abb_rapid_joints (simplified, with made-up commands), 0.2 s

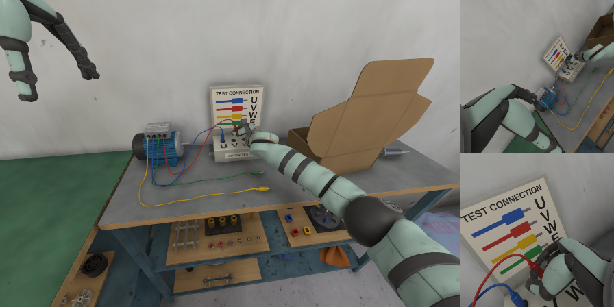R joints 84 24 -51 54 24 -36 141, 807 6 108, 53 78 -32, 83 -56 -1, 2, tips 15 28 91, 16 48 92, 6 37 53. L joints 140 85 -71 107 145 -123 98, 445 227 379, 0 0 -100, -100 0 0, 81, tips 13 10 103, 18 -89 104, 3 -90 105. Torso joints 158. Base. Camera 216 4 434, 80 3 -60, 3 -100 -1
T_ROB_R: MoveAbsJ [84.5,24.2,-51.4,54.2,24.2,-35.8,140.6], v10, fine, tool0;
T_ROB_R: g_MoveTo 2.4;
T_ROB_R: Set_thumb [14.6,27.6,90.7];
T_ROB_R: Set_index [15.6,47.8,91.8];
T_ROB_R: Set_middle [5.5,37.4,52.9];
T_ROB_L: MoveAbsJ [140.0,84.7,-71.2,106.6,145.3,-123.2,97.8], v10, fine, tool0;
T_ROB_L: g_MoveTo 80.6;
T_ROB_L: Set_thumb [12.7,10.3,103.3];
T_ROB_L: Set_index [17.8,-89.0,104.3];
T_ROB_L: Set_middle [3.5,-89.5,105.2];
Set_torso [157.8];
Set_base [0.0,0.0,0.0];

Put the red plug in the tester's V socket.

T_ROB_R: MoveAbsJ [83.9,23.4,-50.4,53.4,22.0,-34.4,141.7], v20, fine, tool0;
T_ROB_R: g_MoveTo 0.0;
T_ROB_R: Set_thumb [15.3,32.2,88.8];
T_ROB_R: Set_index [16.3,43.2,89.2];
T_ROB_R: Set_middle [5.5,36.9,53.5];
Set_base [-0.1,0.0,0.0];
